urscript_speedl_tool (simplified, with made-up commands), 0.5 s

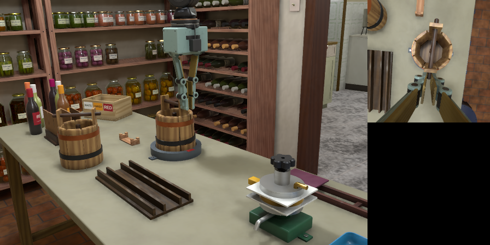R 2 266 1141, 0 100 0, 81 0 58, 10. Base. Camera 1243, -1 28 96, 100 4 0

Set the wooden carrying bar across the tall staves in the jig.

speedl(in_tool([0.000, 0.005, 0.000, 0.00, 0.00, -0.07]), a=5)
rq_move(217)
set_base([0.000, 0.000, 0.000])
